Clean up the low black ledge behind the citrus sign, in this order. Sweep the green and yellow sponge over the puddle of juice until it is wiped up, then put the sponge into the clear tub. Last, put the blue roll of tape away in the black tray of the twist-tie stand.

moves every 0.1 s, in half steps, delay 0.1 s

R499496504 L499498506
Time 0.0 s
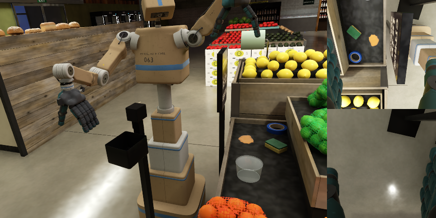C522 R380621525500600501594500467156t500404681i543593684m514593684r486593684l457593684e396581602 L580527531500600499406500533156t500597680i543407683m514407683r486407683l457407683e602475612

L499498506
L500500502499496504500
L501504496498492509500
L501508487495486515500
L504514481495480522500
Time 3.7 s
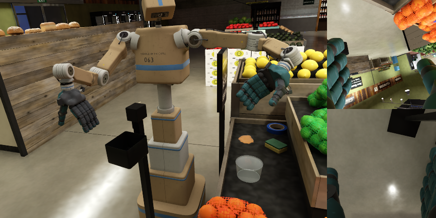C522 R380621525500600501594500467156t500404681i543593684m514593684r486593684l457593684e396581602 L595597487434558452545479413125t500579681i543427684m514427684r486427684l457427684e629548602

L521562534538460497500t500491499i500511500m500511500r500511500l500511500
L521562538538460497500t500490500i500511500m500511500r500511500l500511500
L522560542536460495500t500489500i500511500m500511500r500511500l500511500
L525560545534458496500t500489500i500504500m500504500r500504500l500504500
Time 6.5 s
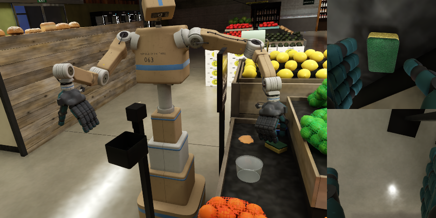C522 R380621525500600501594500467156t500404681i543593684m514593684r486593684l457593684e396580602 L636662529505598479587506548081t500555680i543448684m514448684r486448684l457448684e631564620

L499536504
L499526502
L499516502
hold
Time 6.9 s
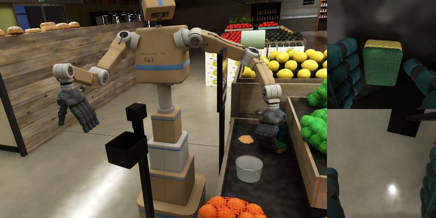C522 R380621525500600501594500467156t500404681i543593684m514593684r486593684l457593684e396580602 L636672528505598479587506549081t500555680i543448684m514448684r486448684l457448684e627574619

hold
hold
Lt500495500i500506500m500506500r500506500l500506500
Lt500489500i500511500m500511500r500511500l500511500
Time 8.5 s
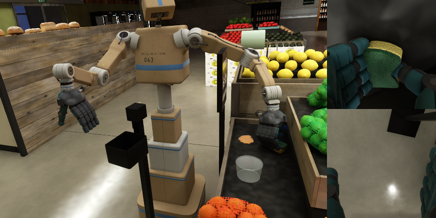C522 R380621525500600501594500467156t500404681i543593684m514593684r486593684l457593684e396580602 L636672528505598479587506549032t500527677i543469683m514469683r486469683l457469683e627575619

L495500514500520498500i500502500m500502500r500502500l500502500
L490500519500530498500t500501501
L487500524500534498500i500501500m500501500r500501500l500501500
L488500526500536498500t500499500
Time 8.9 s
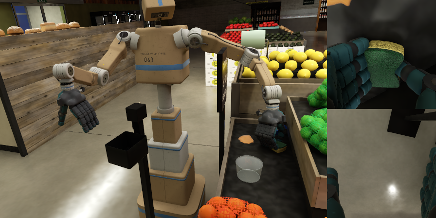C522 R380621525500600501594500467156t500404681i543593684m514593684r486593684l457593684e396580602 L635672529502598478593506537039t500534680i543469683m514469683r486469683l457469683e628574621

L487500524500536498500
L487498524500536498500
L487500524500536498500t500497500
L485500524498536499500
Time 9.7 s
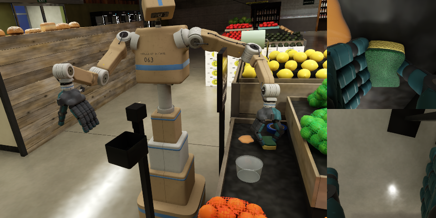C522 R380621525500600501594500467156t500404681i543593684m514593684r486593684l457593684e396580602 L628672538491598480599505484044t500538681i543468683m514468683r486468683l457468683e631568625

L485500524498536499500
L483500525500536498500
L484498527500536498500
L485498524498536499500
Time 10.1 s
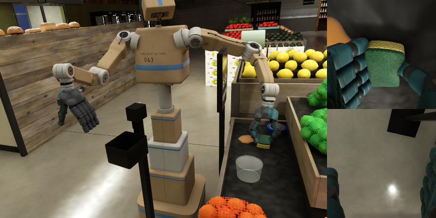C522 R380621525500600501594500467156t500404681i543593684m514593684r486593684l457593684e396580602 L625672542487598482591504458045t500539681i543468683m514468683r486468683l457468683e631567627

L485498524498536500500
L485498524498536500500
L483498525498536500500
L483498525500536500500
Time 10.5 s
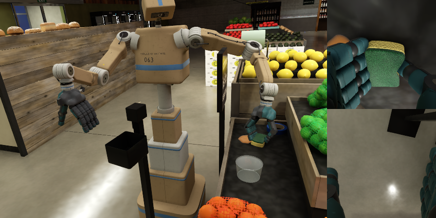C522 R380621525500600501594500467156t500404681i543593684m514593684r486593684l457593684e396580602 L622672546483597486576504435045t500539681i543468683m514468684r486468684l457468684e632565628

L483498525500536500500
L481498525498536500500
L481498525498534500500
L482498527498534500500
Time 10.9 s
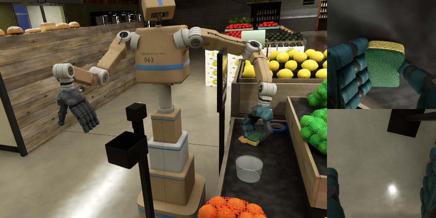C522 R380621525500600501594500467156t500404681i543593684m514593684r486593684l457593684e396580602 L618672550480598491555504417045t500539681i543468684m514468684r486468684l457468684e632565628

L480498529500536500500
L481498533500534502500
L480498536499528502500
L476498539498518500500
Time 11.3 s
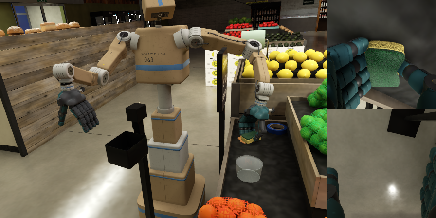C522 R380621525500600501594500467156t500404681i543593684m514593684r486593684l457593684e396580602 L614672556478598497532504405045t500539681i543468684m514468684r486468684l457468684e632564629

L473498541
L473498525
L477498491
L485498464
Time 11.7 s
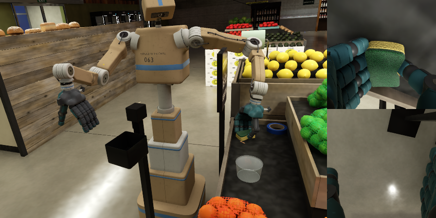C522 R380621525500600501594500467156t500404681i543593684m514593684r486593684l457593684e396580602 L609672562479598498524504403045t500539681i543468684m514468684r486468684l457468684e633561632

L497498451
L507498451
L516498455
L526498461
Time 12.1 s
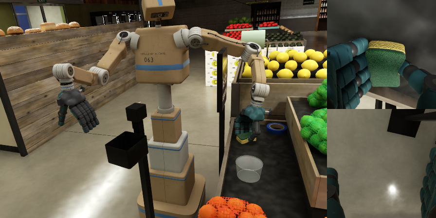C522 R380621525500600501594500467156t500404681i543593684m514593684r486593684l457593684e396580602 L608672553478598499524505403045t500539681i543467684m514467684r486467684l457467684e631569628

L534498469
L530498480
L517498492
hold
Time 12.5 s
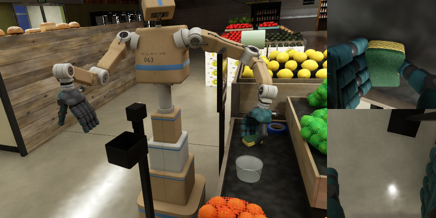C522 R380621525500600501594500467156t500404681i543593684m514593684r486593684l457593684e396580602 L615672546478597499524505403045t500539681i543467684m514467684r486467684l457467684e629572623

hold
hold
L506460501498504500500
L513424493
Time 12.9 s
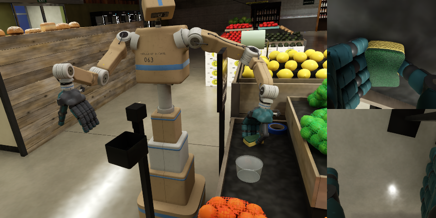C522 R380621525500600501594500467156t500404681i543593684m514593684r486593684l457593684e396580602 L615672546478598499524504403045t500539681i543467684m514467684r486467684l457467684e629572622

L504408466499488502500
L489414439501468504500
L472432416501454506500
L459454405500446508500
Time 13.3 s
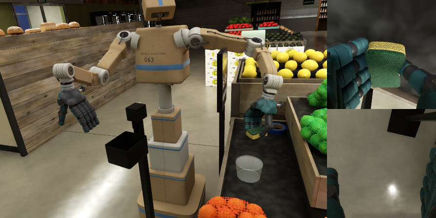C522 R380621525500600501594500467156t500404681i543593684m514593684r486593684l457593684e396580602 L616655537477597496534504406045t500539681i543467684m514467684r486467684l457467684e632558617

L451468401500444510500
L448474402500444510500
L444476402500444508500
L442478403500444508500
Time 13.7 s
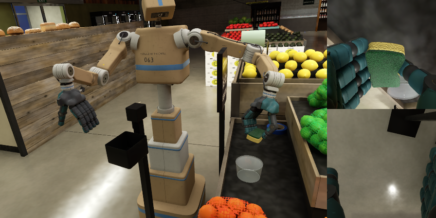C522 R380621525500600501594500467156t500404681i543593684m514593684r486593684l457593684e396580602 L607648515473595487569510429045t500539681i543467684m514467684r486467684l457467684e626568606

L439480401500444508500
L440480403500444508500
L441480407502444508500
L445482417501448506500
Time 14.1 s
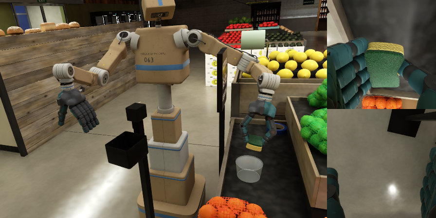C522 R380621525500600501594500467156t500404681i543593684m514593684r486593684l457593684e396581602 L594644492474594477592516464045t500539681i543467684m514467684r486467684l457467684e614579591

L454484435499460504500
L466486455499470504500
L485490479499484502500
L495494497
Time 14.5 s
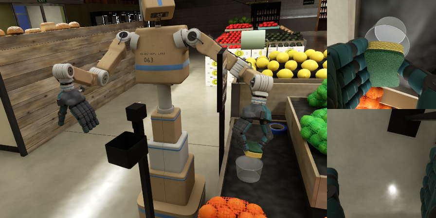C522 R380621525500600501594500467156t500404681i543593684m514593684r486593684l457593684e396581603 L585642476478593471598521496045t500539681i543467684m514467684r486467684l457467684e602583579

hold
hold
hold
L499496504
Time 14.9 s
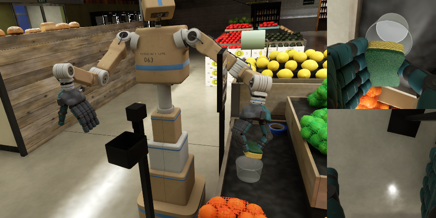C522 R380621525500600501594500467156t500404681i543593684m514593684r486593684l457593684e396581603 L584641475479593470598521497045t500539681i543467684m514467684r486467684l457467684e601583579

L499494506
L500492508
hold
hold
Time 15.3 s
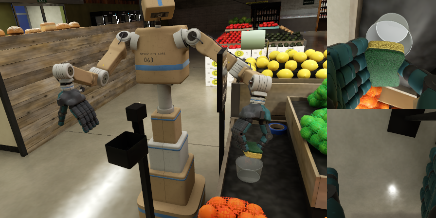C522 R380621525500600501594500467156t500404681i543593684m514593684r486593684l457593684e396581602 L584641475479593470598521497045t500539681i543467684m514467684r486467684l457467684e601583579

hold
L499500504
L497520505500498500500
L497540505
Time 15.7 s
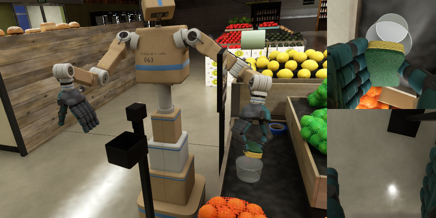C522 R380621525500600501594500467156t500404681i543593684m514593684r486593684l457593684e396581602 L584641475479593470598521497045t500539681i543467684m514467684r486467684l457467684e601583579

L499544504500498502500
L499538504
L499530504
L499522504
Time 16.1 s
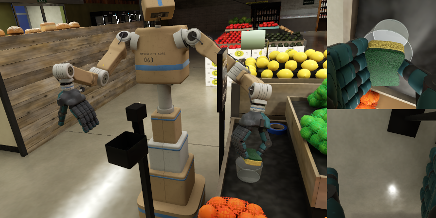C522 R380621525500600501594500467156t500404681i543593684m514593684r486593684l457593684e396581602 L584651475478593471597522498045t500539681i543467684m514467684r486467684l457467684e598587579

L499508504
hold
hold
L499496504
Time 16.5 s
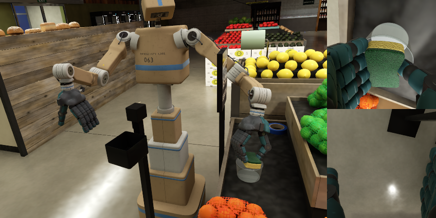C522 R380621525500600501594500467156t500404681i543593684m514593684r486593684l457593684e396581603 L584655475478593470597522498045t500539681i543467684m514467684r486467684l457467684e597588579

hold
Lt500497499i500501500m500501500r500501500l500501500
Lt500503500i500495500m500495500r500495500l500495500
Lt500509500i500488500m500488500r500488500l500488500
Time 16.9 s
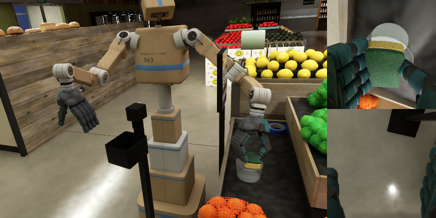C522 R380621525500600501594500467156t500404681i543593684m514593684r486593684l457593684e396581602 L584655475478593470597522498046t500539681i543467684m514467684r486467684l457467684e597588579

Lt500511500i500487500m500487500r500487500l500487500
Lt500510499m500488499r500488499l500488499
Lt500509499i500495500m500494500r500493500l500493500
Lt500505499r500497500l500497500
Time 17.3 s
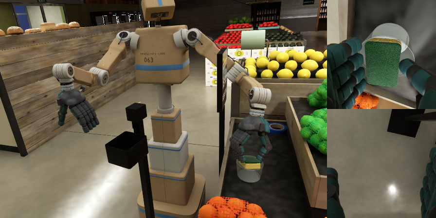C522 R380621525500600501594500467156t500404681i543593684m514593684r486593684l457593684e396581602 L584655476478593470597522498066t500547681i543455684m514455684r486455684l457455684e597588579

Lt500502500
L499484504t500499500r500501500l500501500
L499466504m500501500
L499450504
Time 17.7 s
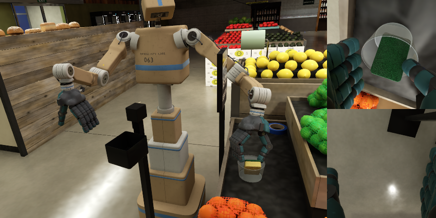C522 R380621525500600501594500467156t500404681i543593684m514593684r486593684l457593684e396581602 L584654475478593470597522498073t500552680i543452684m514452684r486452684l457452684e597588579

L499444504496502501500
L485454506488504503500
L463476507481506505500
L447492509479508505500
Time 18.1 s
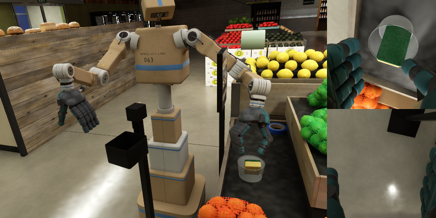C522 R380621525500600501594500467156t500404681i543593684m514593684r486593684l457593684e396581602 L583644476477592467597523496072t500551680i543453684m514453684r486453684l457453684e602585582

L438496509481508507500
L450496506487504505500
L476496504
L495494503498502500500
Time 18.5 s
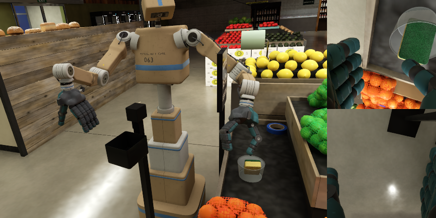C522 R380621525500600501594500467156t500404681i543593684m514593684r486593684l457593684e396581602 L571644476473586456596525488072t500551680i543453684m514453684r486453684l457453684e603590588

hold
hold
L510472514500498500500t500494500i500506500m500506500r500506500l500506500
L523454525504496499500t500489500i500511500m500511500r500511500l500511500
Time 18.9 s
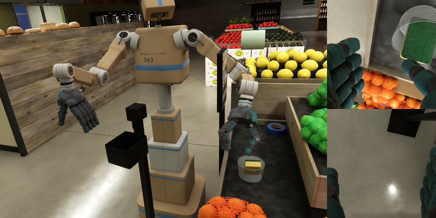C522 R380621525500600501594500467156t500404681i543593684m514593684r486593684l457593684e396581602 L570644476472585456596525487072t500551680i543453684m514453684r486453684l457453684e604590588

L549468552509494496500t500488500i500512500m500512500r500512500l500512500
L572494575513490493500t500488500i500513500m500513500r500513500l500513500
L581512588515488492500t500488500i500512500m500512500r500512500l500512500
L581520588515490494500t500489500i500506500m500506500r500506500l500506500
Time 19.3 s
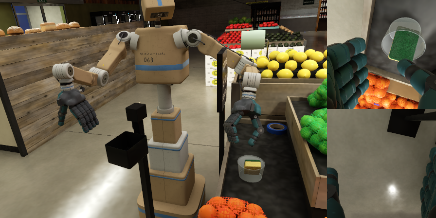C522 R380621525500600501594500467156t500404681i543593684m514593684r486593684l457593684e396581602 L580638486477588459597522494051t500541681i543464684m514464684r486464684l457464684e615581595

L578526586517490492500t500494500i500505500m500505500r500505500l500505500
L578526586516488490500t500495500
L576524587516488490500t500497499i500503499m500503499r500503499l500503499
L575524589517488492500t500498500i500501500m500501500r500501500l500501500
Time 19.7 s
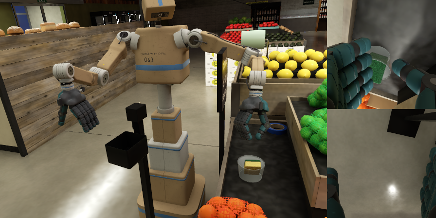C522 R380621525500600501594500467156t500404681i543593684m514593684r486593684l457593684e396580602 L598644505486594468598517505035t500533681i543472684m514472684r486472684l457472684e626569607

L575524589517488492500
L575524589516486490500t500499500
L573522591516486490500
L571522592516488490500
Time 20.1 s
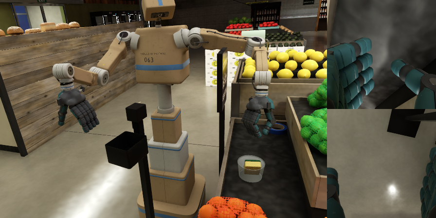C522 R380621525500600501594500467156t500404681i543593684m514593684r486593684l457593684e396580602 L614651525494598479598509516032t500531680i543473684m514473684r486473684l457473684e632556616

L571520592516488488500
L572518594516486488500
L570516596516486488500
L570514594514488490500
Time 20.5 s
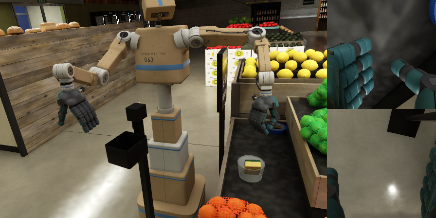C522 R380621525500600501594500467156t500404681i543593684m514593684r486593684l457593684e396580602 L630657545504599490596499526032t500531680i543473684m514473684r486473684l457473684e634544621

L568510593512488491500
L560508588512488491500
L548504571510490491500
L535500553506492492500
